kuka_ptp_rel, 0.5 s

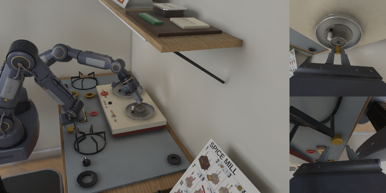R joints -7 27 -16 123 32 44 -133, 348 -115 64, -10 58 -81, -98 -18 0, 53. L joints -23 71 5 35 -16 48 -13, 724 -121 154, 45 -37 -81, 64 77 0, 20. Torso joints 474. Base. Camera 348 -1190 827, 31 81 -50, 94 -33 4

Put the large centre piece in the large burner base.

R: PTP_REL {A1 2.70, A2 3.80, A3 1.70, A4 0.08, A5 2.22, A6 -3.21, A7 -3.85}
L: PTP_REL {A1 0.35, A2 0.84, A3 -0.22, A4 1.48, A5 -0.17, A6 -2.75, A7 0.12}
L: GRIP(13.8)
